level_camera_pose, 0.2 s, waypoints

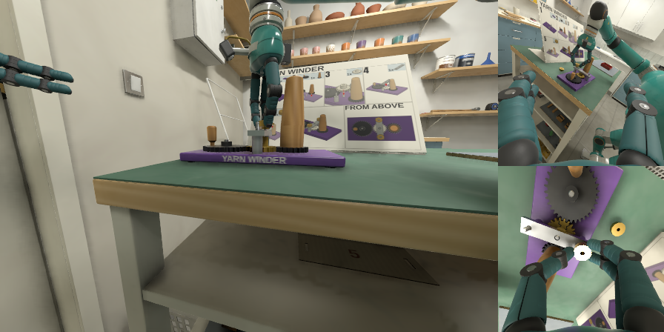R 32 -31 332, 1 100 0, -20 0 98, 18, tips 0 -18 145, 12 17 146, -12 18 146. L -301 -114 238, 95 7 29, 30 -33 -90, 126, tips 0 75 145, 12 -74 147, -12 -74 147. Base. Camera 42, 0 18 98, 100 0 0
R508492333501600500480500598018t500500500i500500500m500500500 L425471309595507529530467410126t500500500i500500500m500500500 B500500500

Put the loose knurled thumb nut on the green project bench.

R508491333501600500480500598003t500509497i500493497m500492497
